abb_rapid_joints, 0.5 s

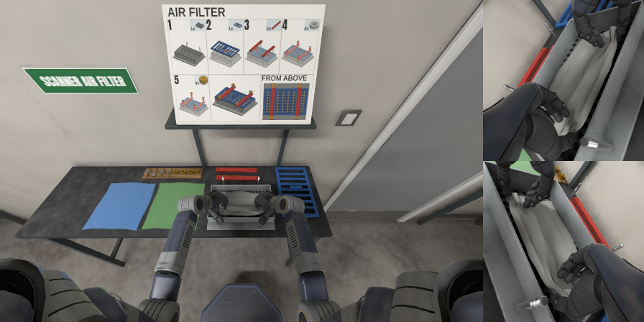R joints -51 6 49 81 18 -55 -41, 467 -94 36, 0 0 -100, 82 58 0, 25, tips 15 27 124, 21 67 125, 4 67 125, -12 67 122, -28 69 109. L joints -30 5 25 81 20 -54 -38, 467 98 37, 0 0 -100, -82 58 0, 24, tips 15 -27 124, 21 -67 125, 4 -66 125, -13 -66 121, -28 -69 109. Torso joints 791. Base. Head 0 49. Camera 111 0 790, 66 0 -75, 0 -100 0
T_ROB_R: MoveAbsJ [-51.4,6.4,49.2,80.6,18.5,-54.6,-40.9], vmax, fine, tool0;
T_ROB_R: g_MoveTo 25.0;
T_ROB_R: Set_thumb [15.0,26.7,124.4];
T_ROB_R: Set_index [20.9,66.6,125.5];
T_ROB_R: Set_middle [4.0,66.8,125.2];
T_ROB_R: Set_ring [-12.2,66.6,122.0];
T_ROB_R: Set_little [-27.6,68.5,108.9];
T_ROB_L: MoveAbsJ [-29.7,4.8,25.2,80.8,19.7,-54.2,-38.4], vmax, fine, tool0;
T_ROB_L: g_MoveTo 24.3;
T_ROB_L: Set_thumb [15.0,-27.1,124.2];
T_ROB_L: Set_index [20.8,-66.6,125.1];
T_ROB_L: Set_middle [4.3,-66.1,124.9];
T_ROB_L: Set_ring [-12.6,-66.4,121.4];
T_ROB_L: Set_little [-28.0,-68.8,109.0];
Set_torso [790.9];
Set_base [0.0,0.0,0.0];
Set_head [0.1,48.7];

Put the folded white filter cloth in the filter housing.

T_ROB_R: MoveAbsJ [-50.9,7.0,48.9,83.6,17.4,-58.0,-39.7], vmax, fine, tool0;
T_ROB_R: g_MoveTo 24.8;
T_ROB_R: Set_thumb [14.6,26.4,124.0];
T_ROB_R: Set_index [20.9,66.3,124.8];
T_ROB_R: Set_middle [3.8,67.6,125.1];
T_ROB_R: Set_ring [-12.2,66.7,121.9];
T_ROB_R: Set_little [-27.9,68.3,109.2];
T_ROB_L: MoveAbsJ [-29.5,5.3,25.0,83.6,18.8,-57.3,-37.2], vmax, fine, tool0;
T_ROB_L: g_MoveTo 24.6;
T_ROB_L: Set_thumb [15.0,-27.2,124.2];
T_ROB_L: Set_index [20.8,-67.2,124.7];
T_ROB_L: Set_middle [4.3,-66.1,124.8];
T_ROB_L: Set_ring [-12.6,-66.1,122.1];
T_ROB_L: Set_little [-27.9,-68.9,109.0];
